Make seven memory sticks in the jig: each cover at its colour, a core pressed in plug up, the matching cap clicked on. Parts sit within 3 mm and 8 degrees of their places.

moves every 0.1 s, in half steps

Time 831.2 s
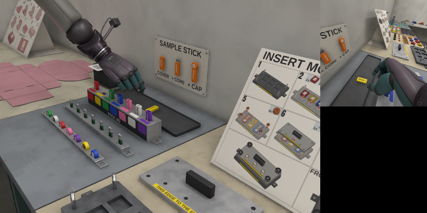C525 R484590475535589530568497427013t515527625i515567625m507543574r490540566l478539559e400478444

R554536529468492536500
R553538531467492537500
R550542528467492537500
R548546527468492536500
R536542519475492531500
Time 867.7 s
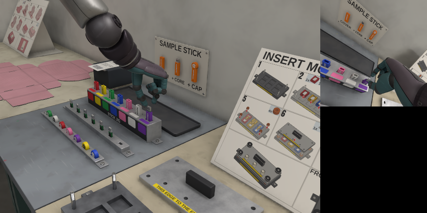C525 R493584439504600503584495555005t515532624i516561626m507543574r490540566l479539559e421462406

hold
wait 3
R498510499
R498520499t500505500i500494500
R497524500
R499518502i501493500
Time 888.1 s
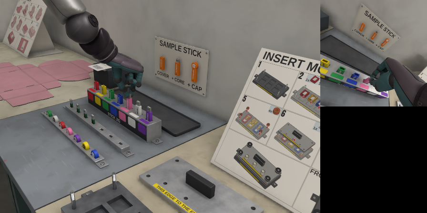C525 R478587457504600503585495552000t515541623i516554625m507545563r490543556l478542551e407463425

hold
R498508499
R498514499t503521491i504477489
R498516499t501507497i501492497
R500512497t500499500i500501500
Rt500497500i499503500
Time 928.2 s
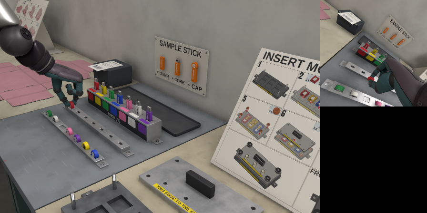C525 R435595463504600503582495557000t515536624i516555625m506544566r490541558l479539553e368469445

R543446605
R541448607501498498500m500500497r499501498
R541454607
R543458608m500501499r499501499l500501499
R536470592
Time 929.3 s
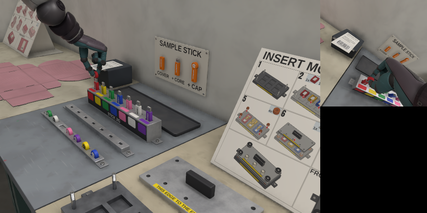C525 R447583494504600503582495557000t515535624i516555625m506545563r490542556l478541551e378465441

R500500497
hold
Rt503511497r500501500
hold
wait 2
R500500497
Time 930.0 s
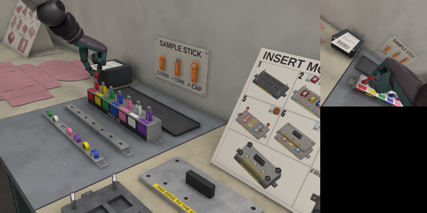C525 R447583494504600503582495557000t516535624i516555625m506545563r490543556l478541551e378465441

R501502498
R501506498
R501508498
R500508497
R500508497
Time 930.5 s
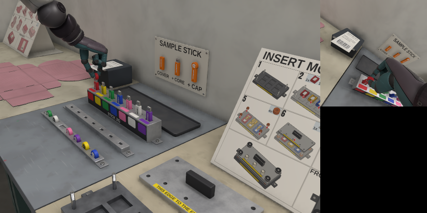C525 R447585494504600503582495557000t516535624i516555625m506545563r490543556l478541551e378466442

hold
hold
hold
hold
R500508497t502518493i503483493l500500501
R500518497t503528487i505473486
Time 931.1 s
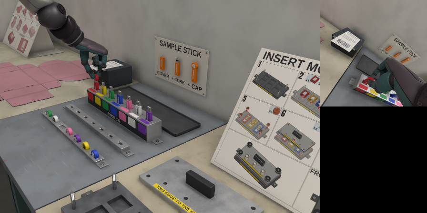C525 R447586494504600503582495557000t516536624i517555625m506545563r490543556l478541551e378467443

R498524496t503529486i505472485
R498524496t504528487i505471485
R497520495l501500500
R498516496
R499500494
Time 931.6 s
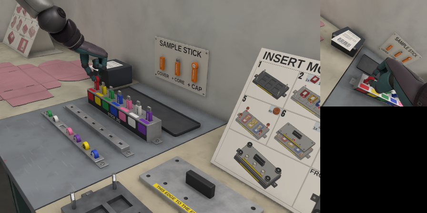C525 R447588494505600504582494557000t515538623i516555625m506545563r490543556l478541551e378469445

R499482494
R501480496
hold
hold
hold
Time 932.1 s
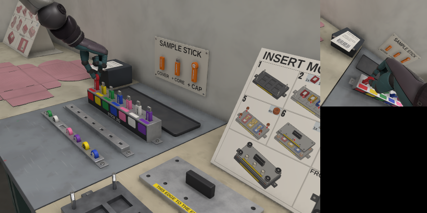C525 R448585494504600503582495558000t515537623i516555625m506545563r490543556l478541551e378467443

hold
R498506499
R500512497t503521491i504477489
R500514497t501507498i501492497
R500510497t500499500i500501500
Rt500497500i499503500
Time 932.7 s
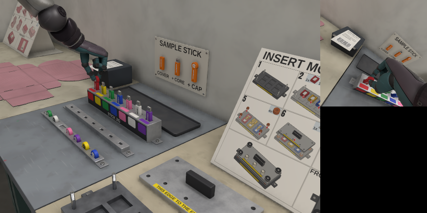C525 R448587494504600503582495557000t514536624i516556626m506545563r490543556l478541551e378468444

Rt500496500i499505500
Rt501494500i499507499m500498503r500498503l500499502
Ri499506500m500499503r500499503l500498505
Rt501498500m500499507r500498506l500499504
Rt500500501m500500504r500500504
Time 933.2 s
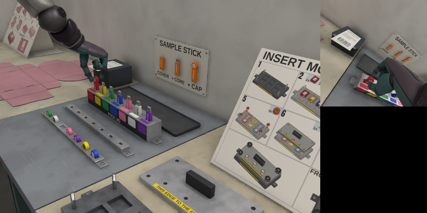C525 R448588494504600503582495557009t515530624i515564625m507544567r490541560l478540555e378469444

R500490497i500499500r500500504l501500502
R500472497i500499500m500500502r500500502
R501460477r500500502l500500502
R503456443m500500502r500500502l500500502
R507468407m500500502
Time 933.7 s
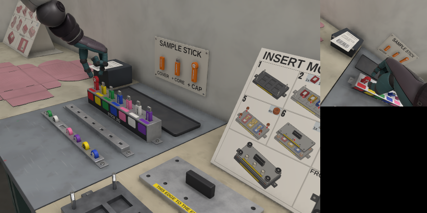C525 R448583491504600503582495558009t515530625i515564626m507543571r490541565l478540558e378464440

R509490383m500500502r500499501
R509512373m499500502r500499501e509482479
R508528371m499500502l501499501e514496493
R508534371
R509538370m500500501
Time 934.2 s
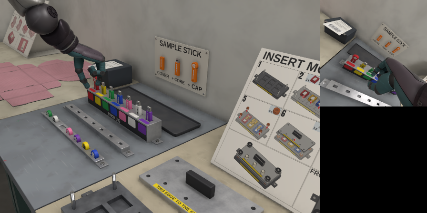C525 R450584467504600503582495558008t515530625i515564626m506543574r490540566l479539560e381460435

R509542370
R508544371
R506546373
R508546374e573546516
R508548374e581556515
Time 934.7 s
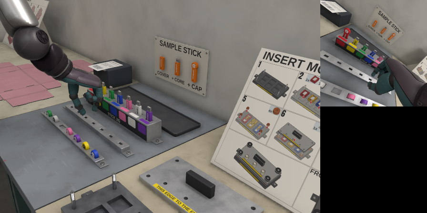C525 R452594441504600503582495557008t515530625i515564626m506543574r490540566l479539560e392466437

R508548374e590564510
R507542391e586560503
R504528426e561544498
R502516460
hold
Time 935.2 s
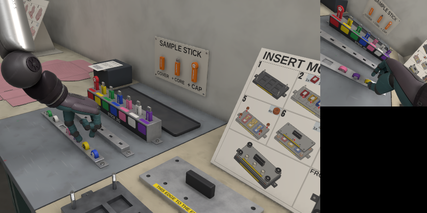C525 R453601421504600503582495558008t515530625i515564626m506543574r490540566l479539560e407476439

hold
hold
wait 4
R498512499
R498524499t500506500i501495500
R500528497
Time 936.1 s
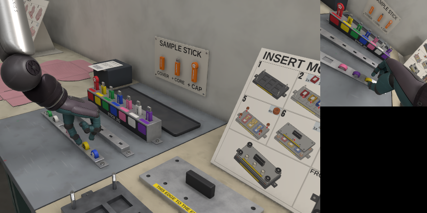C525 R453603421504600503582495557007t515531625i515563626m506543574r490540566l479539560e408478439

R500520497t500506500i501494500
R500510497t500506500i500494500
Rt500503500i500494500
Rt500503499i500497499
Rt501508497i502493497m500500498r500500498l500501498
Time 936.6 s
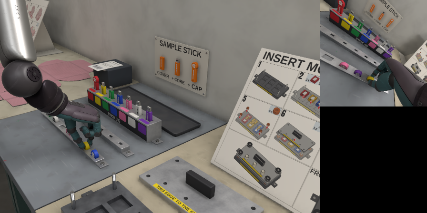C525 R453606421504600503582495557000t515536625i516557627m506543574r490540566l479539560e410481440

Rt501512495i502489495m500500497r500500497l501500497
Rm500500497l501500497
Rt501512496i501488496m500500497r500500497l501500497
Ri502488496m500500497r500500497
R500488497m500500497l500500498
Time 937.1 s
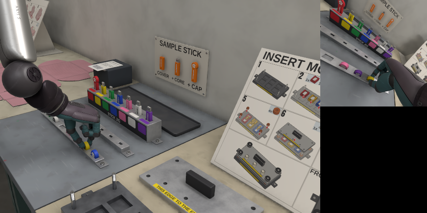C525 R453606421504600503582495558000t515537624i516556626m506544569r490540561l479539555e410481441

R499476504m500500497r500500497l500500498
R501458537
R501448574m500500497r500501497l500501498
R503444603e415432492
R504448618m500500497r500501498l500501498e415440492
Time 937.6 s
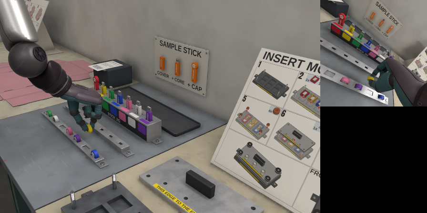C525 R453597433504600503582495558000t515537624i516556626m506544565r490541558l479540552e401471439

R503450622e424452492
R503454625
R503454625t502512496m500501498r500501499l500501499
R503456625
R503458625
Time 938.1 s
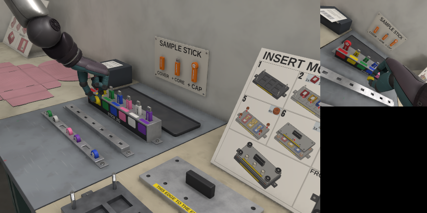C525 R454588459504600503582495558000t515537624i516556626m506545563r490542556l478541551e388463436

R503462625r499501499
R504466628
R504472620
R503484591
R501496552
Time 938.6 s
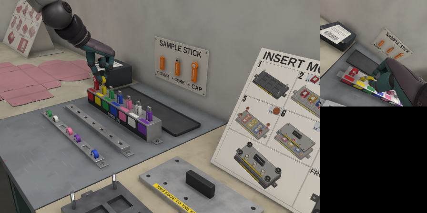C525 R455583483504600503582495557000t515537624i516556626m506545562r490542556l478542551e385462437

R501500521
hold
hold
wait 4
R498502496
R498504496
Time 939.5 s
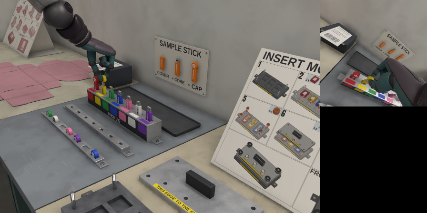C525 R455583485504600503582495557000t515537624i516556626m506545562r490542556l478542551e385463438

R498506496
R500506497
R500508497
R500508497
hold
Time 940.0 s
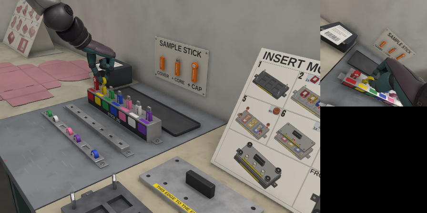C525 R455585485504600503582495557000t515537624i516556626m506545562r490542556l478542551e385465439

hold
hold
R500508497t502515495i502485494m500500501r500501500l500500501
R500518497t503524490i504476489r500500501
R500526497t504530486i506471485
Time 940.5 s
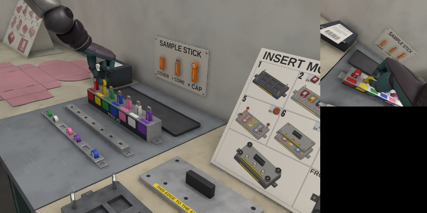C525 R455587485504600503582495558000t515538624i516556625m506545563r490542556l478542551e385466440

R498526496t504530486i506471484
Ri506470484r500501499
R499516494500502500500m500500499l501500499
R499500494t504530486i506471485
R501482496
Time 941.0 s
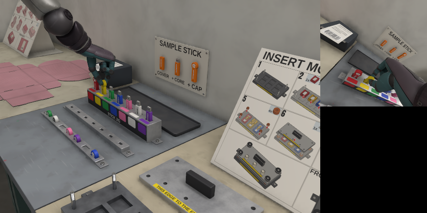C525 R455587485505600504582494557000t515538624i516556625m506545563r490543556l478542551e385467442

R501480496
hold
hold
hold
hold
R500506497
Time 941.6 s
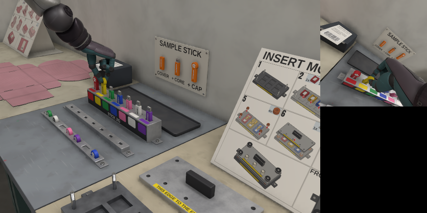C525 R455585485504600503582494557000t514538624i516556625m506545562r490543556l478542551e385465440

R500512497t503523490i504477489
R500514497t501508497i501492497
R500510497t500499500i499501500
Rt500497500i499503500
R500502497t500495500i499505500
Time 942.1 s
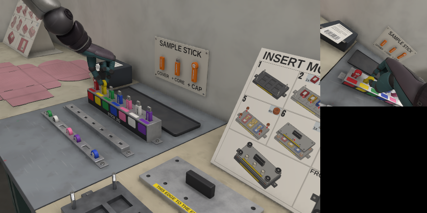C525 R455587485505600503582494557001t514536624i516558626m506545562r490543556l478542551e385467441

Rt500493500i499506500m500499505r500498504l500499504
Rt501495500m500499504r500499503l500499503
Ri500502500m500499508r500498507l501498506
Rt501500500m500500505r500500504l500499503
Rr500500504l500500503
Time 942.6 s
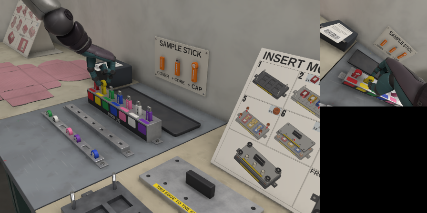C525 R455588485504600503582494557009t515530624i515564626m507543570r490541562l479539556e385467441

Rm500500502r500500502l500500502
Rm500500502r500500502
R500490497m500500502l501500502
R500472497m500500502r500499501
R486452491m500500502r500499501l501500501
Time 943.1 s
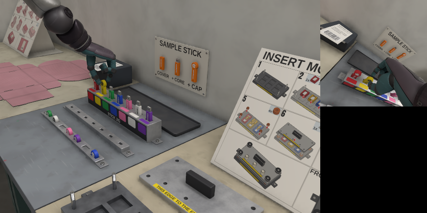C525 R455585485505600503582494557008t515530624i515564626m507543573r490541565l479540559e385466440

R466434482r500499501
R436448471
R413484461
R396526456
R393552453e394536540
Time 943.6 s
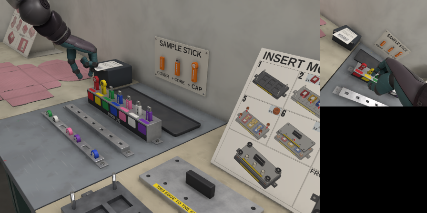C525 R440581478504600504582494557008t515530624i515564626m507543574r490540566l479539559e372459436

R399566453e392550549
R402574453e397564550
R406578454500498500500e398574548
R408580455e399582544
R423570462e415574534
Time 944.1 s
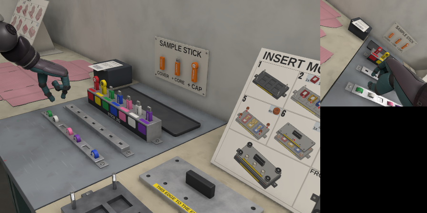C525 R420597469504600503582494558008t515530624i515564626m507543574r490540566l479539559e350472446

R446548474e441552521
R472526484e468528510
Re486512504
hold
hold
hold
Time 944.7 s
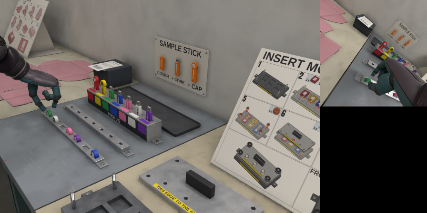C525 R415602467504600503582494558008t515530624i515564626m507543574r490540566l479539559e343479449

hold
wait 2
R500512497500502500500
R500524497t500504500i500495500
R498528499
R500520500t500504500i501494500
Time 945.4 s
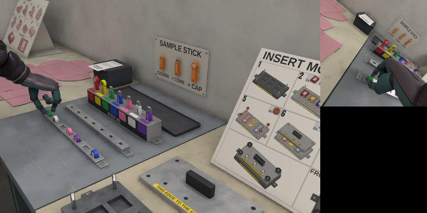C525 R414605467504600503582495557003t515533624i516559626m507543574r490540566l479539559e342482450

R501510498t500504500i501494500
Ri501494500
Rt500499500i500497499
Rt500504499i501495498m500500499
Rt501509497i502491496m500500497r500500497l500500497
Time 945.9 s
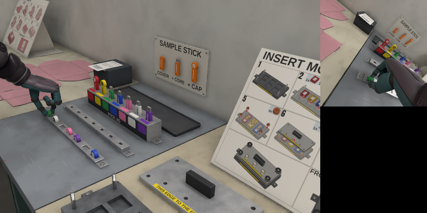C525 R415606467504600503582495557000t515534624i516555626m507543574r490540566l479539559e342484451

Rt501512496i502490496
R500494497m500500497r500500497
R498482499i501489496m500500497r500500497l501500498
R517464501m500500497l501501498
R549448507m500500497r500500497l501501498
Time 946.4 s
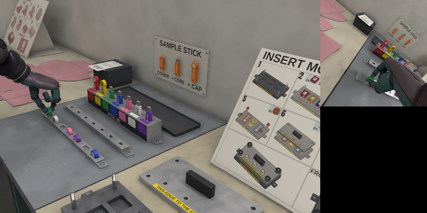C525 R416603467504600503582495557000t515536624i516555625m507544569r490540561l479540555e343481450

R582440513m500500497r500500497l500500498
R603438517
R611442516m500500497r500501497l500500498e613442474
R614444516e613448466
R614446516e613454461
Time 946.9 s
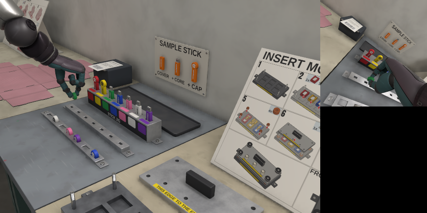C525 R437591471504600503582495557000t515536624i516555625m507544565r490541557l479540552e364469445

R615448517m500501498r499501499l500501499e615458455
R617452519500498500500e616466451
R618460517e620476449
R602470514r500502499l500501499e602486455
R569484508e570496472
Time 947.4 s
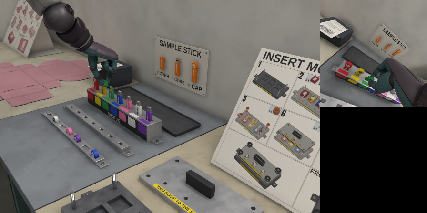C525 R460583475504600503582495558000t515536624i516555625m507545563r490542556l478542551e388462435

R536494504e536502488
Re513504500
hold
hold
hold
hold
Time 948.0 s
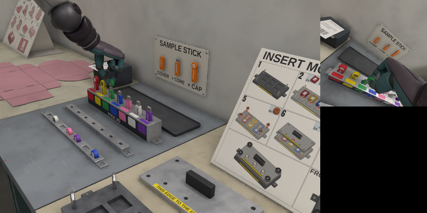C525 R463583476504600503582495558000t515536624i516555625m507545563r490543556l478542551e392462434

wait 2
R498502499
R498504499
R498506499
R500506497
R500508497
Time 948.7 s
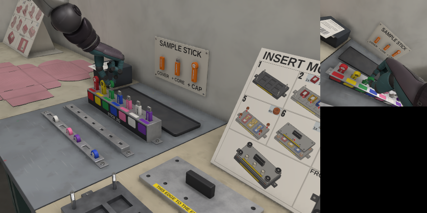C525 R462584476504600503581495558000t515536624i516555625m507545563r490543556l478542551e392463435

R500508497
R500506497
hold
hold
hold
R500508497t502518494i503482493r500500501l501499501
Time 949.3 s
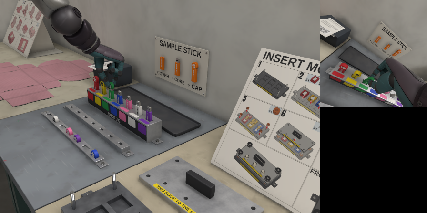C525 R463586476504600503582495558000t515536624i516555625m507545563r490543556l478542551e392464436

R500518497t504528488i505473487m500500501
R500524497t504529486i506472485m499500500
R498524496t504529487i506471485
R497522495t504529487m500500499r500500499l500501499
R497516495
